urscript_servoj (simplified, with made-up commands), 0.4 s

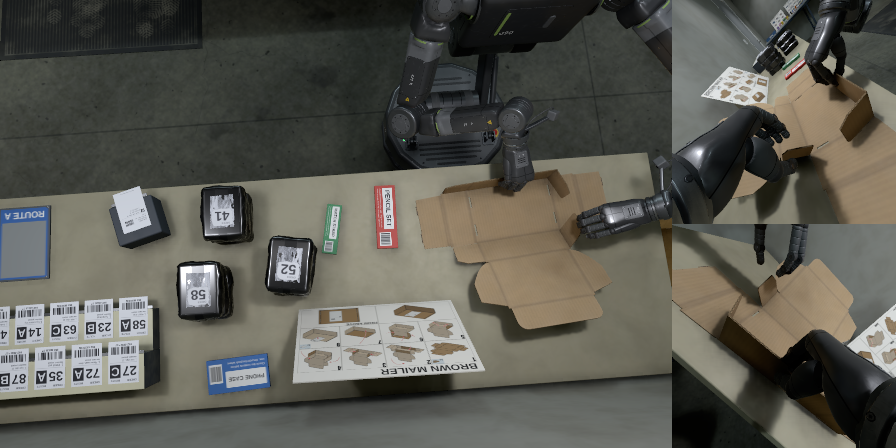R joints 40 13 -50 123 8 -101 44, 433 -7 45, 13 3 -99, 97 22 14, 0, tips 16 38 123, 20 50 125, 3 49 122, -12 47 122, -27 49 109. L joints 80 41 -70 72 120 -67 -65, 568 153 108, 9 -24 -97, -8 97 -25, 34, tips 15 -22 124, 21 -71 125, 4 -71 125, -12 -72 122, -28 -74 109. Torso joints 266. Base. Camera 722 -518 1339, -15 1 -99, 7 100 0
right: servoj([0.7007, 0.2226, -0.8661, 2.1491, 0.1436, -1.7663, 0.7641])
right: rq_move(255)
right: set_thumb([0.016, 0.038, 0.123])
right: set_index([0.020, 0.050, 0.125])
right: set_middle([0.003, 0.049, 0.122])
right: set_ring([-0.012, 0.047, 0.122])
right: set_little([-0.027, 0.049, 0.109])
left: servoj([1.4038, 0.7184, -1.2302, 1.2487, 2.0968, -1.1758, -1.1316])
left: rq_move(165)
left: set_thumb([0.015, -0.022, 0.124])
left: set_index([0.021, -0.071, 0.125])
left: set_middle([0.004, -0.071, 0.125])
left: set_ring([-0.012, -0.072, 0.122])
left: set_little([-0.028, -0.074, 0.109])
set_torso([0.266])
set_base([0.000, 0.000, 0.0000])

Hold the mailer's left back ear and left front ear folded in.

right: servoj([0.7225, 0.2450, -0.9297, 2.1423, 0.1344, -1.7590, 0.8447])
right: rq_move(254)
right: set_thumb([0.020, 0.075, 0.102])
right: set_index([0.019, 0.026, 0.112])
right: set_middle([0.005, 0.042, 0.118])
right: set_ring([-0.011, 0.041, 0.119])
left: servoj([1.4093, 0.6566, -1.2277, 1.1539, 2.1149, -1.2327, -1.2040])
left: rq_move(164)
